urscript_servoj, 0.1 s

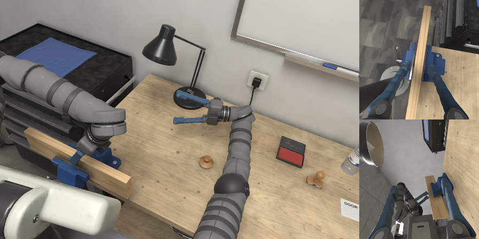R joints 68 10 -31 30 -98 121 -38, 664 -30 203, -23 97 0, 0 0 -100, 124. L joints 117 29 -102 129 -125 139 125, 358 194 181, 6 52 -85, 99 -12 -1, 53. Camera -64 -210 891, 69 16 -71, 31 -95 9
servoj([1.1929, 0.1750, -0.5377, 0.5193, -1.7184, 2.1088, -0.6563]) # right
rq_move(0) # right
servoj([2.0353, 0.5035, -1.7858, 2.2482, -2.1798, 2.4257, 2.1769]) # left
rq_move(146) # left

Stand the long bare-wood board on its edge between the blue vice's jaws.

servoj([2.1517, 0.4649, -1.7462, 2.1755, -2.0971, 2.4871, 2.0814]) # left
